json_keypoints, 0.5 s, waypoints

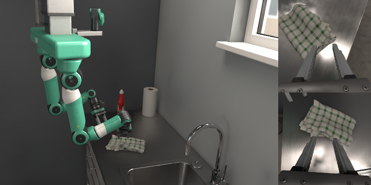R 319 -149 125, 30 55 -78, 92 -37 9, 42. L 285 27 100, 16 -58 -80, -96 -26 0, 39. Base. Camera -408 -1464 927, 50 80 -33, 86 -51 6
{"right": {"points": [283.2, -215.2, 218.9, 290.4, -137.5, 122.6, 347.9, -160.8, 128.3]}, "left": {"points": [265.6, 96.1, 196.2, 256.6, 18.8, 100.1, 313.4, 34.4, 100.4]}, "base": [0.0, 0.0, 0.000]}

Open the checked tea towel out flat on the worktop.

{"right": {"points": [283.4, -215.4, 219.1, 290.6, -137.6, 122.8, 348.1, -160.9, 128.5]}, "left": {"points": [305.4, 18.7, 150.2, 289.1, -41.4, 44.1, 342.1, -31.7, 44.2]}}
